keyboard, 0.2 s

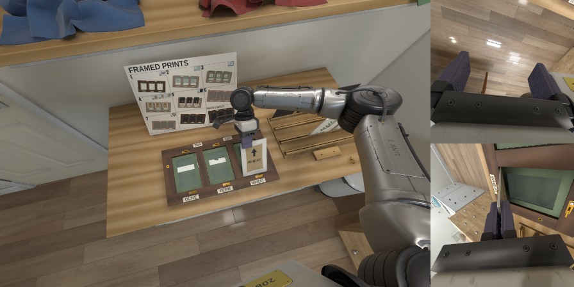R 117 572 253, 15 77 -63, -18 64 74, 3. L -377 239 -133, 0 100 0, 94 0 34, 94. Base. Head -20 66. Camera 1521, 0 91 41, 100 0 0

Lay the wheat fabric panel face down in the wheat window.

R> z23
